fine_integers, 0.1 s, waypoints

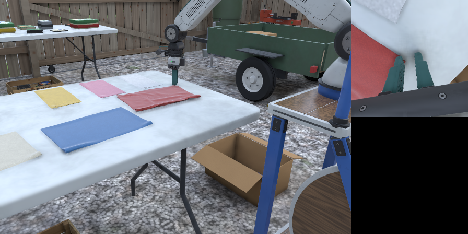R 893 200 759, 0 0 -100, 67 -74 0, 18. Camera -160 1045 1159, 71 -58 -40, -62 -78 2
89258,19958,75890,-29284,-11269,54,1835

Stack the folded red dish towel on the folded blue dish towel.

90176,18887,76039,-29175,-11234,150,1834
